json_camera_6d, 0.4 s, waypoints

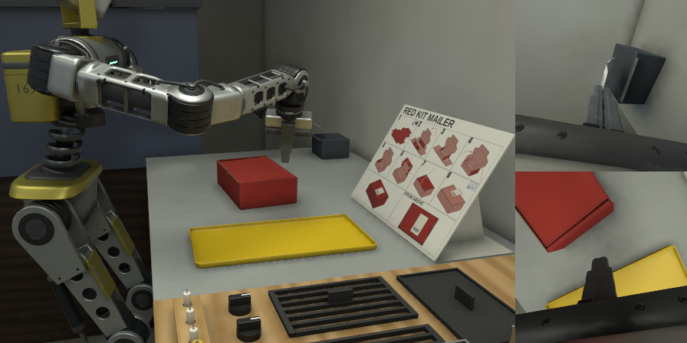R 70 -37 1205, -4 85 53, 100 8 -4, 0. L 157 -199 1780, 95 19 27, -25 94 22, 0. Base. Camera 465, -1 -96 -28
{"right": {"position": [0.070, -0.037, 1.205], "rotation": [0.077, -0.526, 0.847, 0.996, 0.076, -0.043], "gripper": 0.000}, "left": {"position": [0.157, -0.199, 1.780], "rotation": [0.209, 0.275, -0.939, -0.250, 0.943, 0.220], "gripper": 0.000}, "base": [0.000, 0.000, 0.000]}

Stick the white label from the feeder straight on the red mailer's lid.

{"right": {"position": [0.070, -0.037, 1.205], "rotation": [0.077, -0.526, 0.847, 0.996, 0.075, -0.043], "gripper": 0.000}, "left": {"position": [0.153, -0.206, 1.777], "rotation": [0.208, 0.273, -0.939, -0.247, 0.944, 0.220], "gripper": 0.000}, "base": [0.000, 0.000, 0.000]}
